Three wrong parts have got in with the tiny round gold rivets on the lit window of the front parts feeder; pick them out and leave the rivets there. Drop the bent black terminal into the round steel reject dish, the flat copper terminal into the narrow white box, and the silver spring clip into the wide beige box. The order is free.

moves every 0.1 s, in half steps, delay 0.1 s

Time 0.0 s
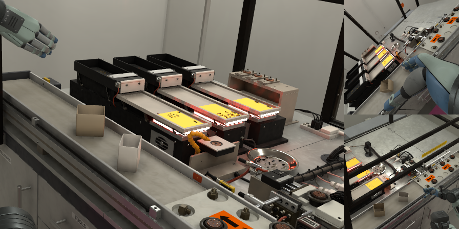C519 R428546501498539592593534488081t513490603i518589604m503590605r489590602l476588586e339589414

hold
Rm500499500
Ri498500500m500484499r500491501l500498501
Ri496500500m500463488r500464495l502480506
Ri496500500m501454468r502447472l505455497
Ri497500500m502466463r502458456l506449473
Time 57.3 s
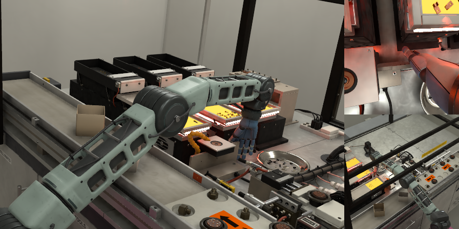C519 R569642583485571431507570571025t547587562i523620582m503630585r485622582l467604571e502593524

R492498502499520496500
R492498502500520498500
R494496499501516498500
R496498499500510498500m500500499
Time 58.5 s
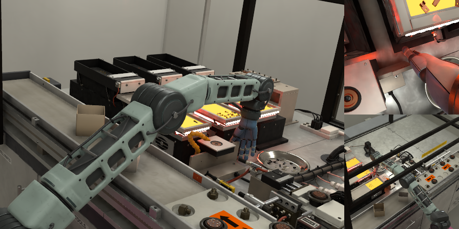C519 R567641584476571434520570568025t547587562i523620582m504629586r485622582l467604571e501591524

R504490499496474499500
R506490499497472497500m500501498
R506492501497470497500m500501499
R506494501497468497500
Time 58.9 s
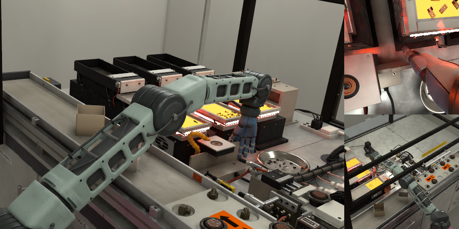C519 R569640584490569429508572569024t547587562i523620582m504628587r485622582l467604571e500593526

R506496501497468497500
R506496501497470497500m500502497
R507496502497470497500
R507496502500468498500
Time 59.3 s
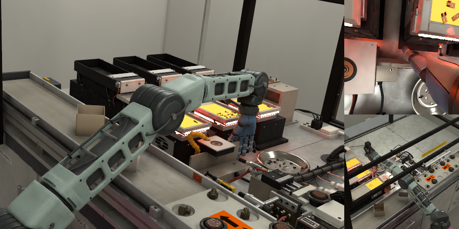C519 R572640584509568427494574567025t547587562i523620582m504629586r485622582l467604571e499592527

R507498502500468498500m500501498
R509498504500470498500m500501499
R510498506498470499500m500502498
R510498506498468500500m500502497
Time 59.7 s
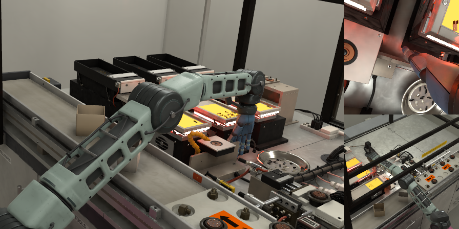C519 R574640585527567431479574564024t547587562i523620582m504628587r485622582l467604571e499592527

R508498508498468500500m500502497
R508500506498474500500
R506502507499480502500m500501498
R503504503499488502500
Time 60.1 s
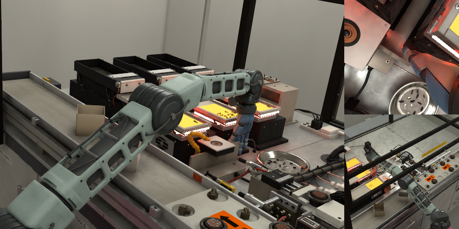C519 R577640587541566437465575556024t547587562i523620582m504628587r485622582l467604571e499593527

R500504500498496500500
R498502499496502499500
R496498499495506495500
R493494498494510493500
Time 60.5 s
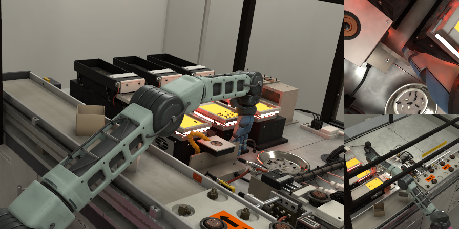C519 R577641588542565436464576554024t547587562i523620582m504627588r485622582l467604571e499595529

R492492494494514491500m500502497
R492494494494516493500
R490494494496518493500
R492496492499520494500
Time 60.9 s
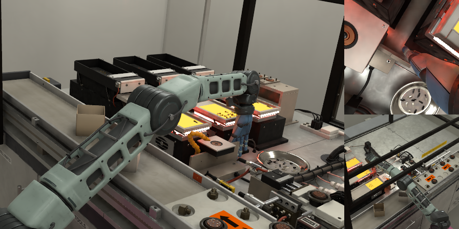C519 R576640587538560429474580554023t547587562i523620582m504626589r485622582l467604571e497594530

R492496492501520496500
R492498494501520498500
R493498496501522498500
R493500496504522499500
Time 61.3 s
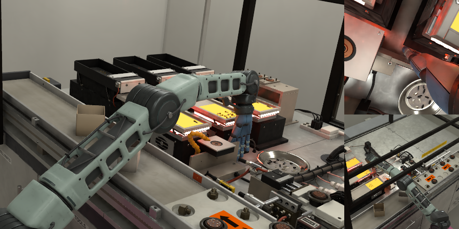C519 R574640585528559424485581557023t547587562i523620582m504626589r485622582l467604571e497594530

R493500496504522501500
R493498496504522501500
R493500498504520501500
R493500498504520501500
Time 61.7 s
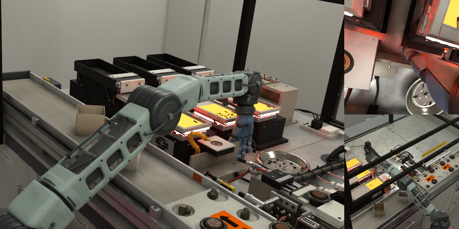C519 R572640584515561423495579561023t547587562i523620582m504626589r485622582l467604571e498594529

R493500496504520501500
R495500497504518501500
R495498497502512501500
R498500499502506501500
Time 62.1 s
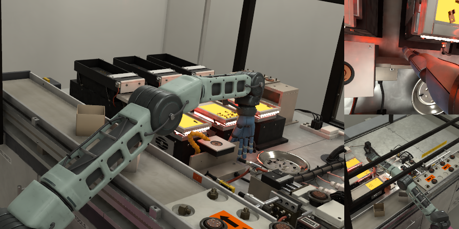C519 R571641584504564423503577564023t547587562i523620582m504626589r485622582l467604571e499594529

hold
R498498499
hold
Rm500503496
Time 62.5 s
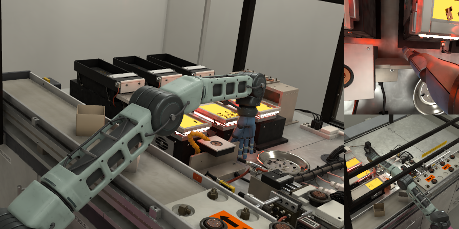C519 R571641584503564424503576564023t547587562i523620582m504626589r485622582l467604571e499594528

hold
R498498500500504498500
R497498503500508498500
R495498503501512498500m500502497
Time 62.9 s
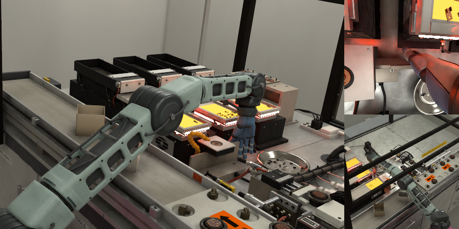C519 R571641584501564423506576564024t547587562i523620582m504627589r485622582l467604571e499594529

R495498503501516498500
R496498501501516498500m499503496
R498500499501512498500
R499496496500510498500
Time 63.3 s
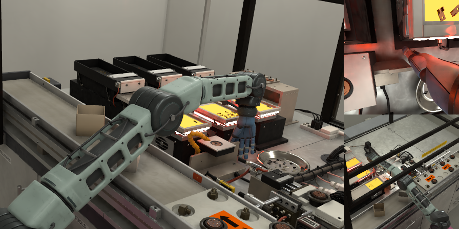C519 R570641585494565425514575564024t547587562i523620582m504627589r485622582l467604571e499594529

R498498499500512498500m500503496
R496498499500514500500m500502497
R493496498500518500500
R493498496500520500500
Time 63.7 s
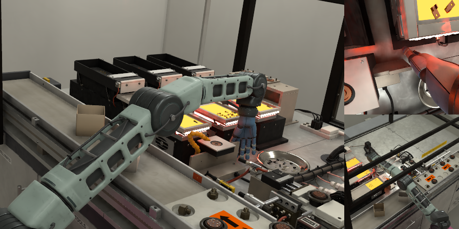C519 R569641585486565425521576562024t547587562i523620582m504627589r485622582l467604571e499595529

R493498496502520500500
R495498497502516501500m500503496
R496496499500512502500
R498498499
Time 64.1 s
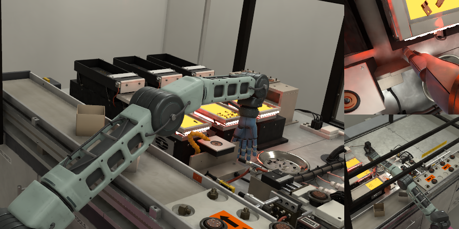C519 R568641584476566428528575560024t547587562i523620582m503627589r485622582l467604571e500595528

Rm500502497
hold
Rm500502497
Rm500503496
